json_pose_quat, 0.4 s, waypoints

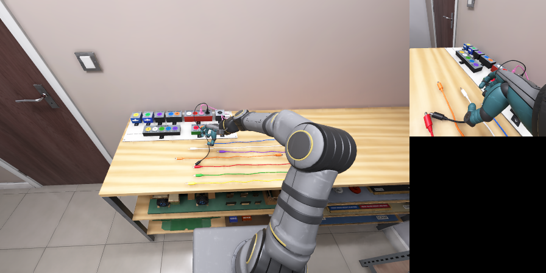R 513 135 87, -23 43 -88, 88 48 1, 25, tips 13 13 91, 13 65 91, 6 37 62. Base. Camera 19 156 644, 68 -3 -73, -4 -100 0
{"arm": {"position": [0.513, 0.135, 0.087], "rotation": [0.212, -0.491, -0.835, -0.130], "gripper": 0.025, "thumb": [0.013, 0.013, 0.091], "index": [0.013, 0.065, 0.091], "middle": [0.006, 0.037, 0.062]}, "base": [0.000, 0.000, 0.000]}

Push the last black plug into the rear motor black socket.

{"arm": {"position": [0.464, 0.152, 0.034], "rotation": [0.236, -0.424, -0.866, -0.117], "thumb": [0.014, 0.013, 0.091]}}
